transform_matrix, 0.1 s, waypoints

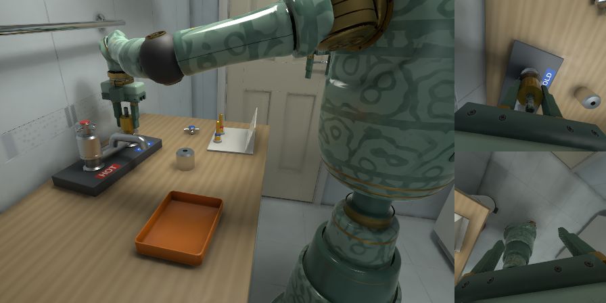R 415 -231 203, 0 0 -100, 0 -100 0, 110. L 528 480 101, 0 0 -100, -75 -67 0, 40. Base. Camera -266 698 409, 72 -53 -45, -58 -81 3
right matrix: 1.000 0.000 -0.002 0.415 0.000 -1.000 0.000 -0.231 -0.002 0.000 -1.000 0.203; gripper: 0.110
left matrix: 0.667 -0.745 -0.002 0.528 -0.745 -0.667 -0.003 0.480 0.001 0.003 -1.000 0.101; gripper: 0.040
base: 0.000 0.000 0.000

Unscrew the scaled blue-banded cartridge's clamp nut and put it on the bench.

right matrix: 1.000 0.000 -0.001 0.414 0.000 -1.000 0.000 -0.232 -0.001 0.000 -1.000 0.203
left matrix: 0.998 0.059 -0.001 0.528 0.059 -0.998 0.005 0.480 -0.001 -0.005 -1.000 0.101; gripper: 0.030
base: 0.000 0.000 -0.001
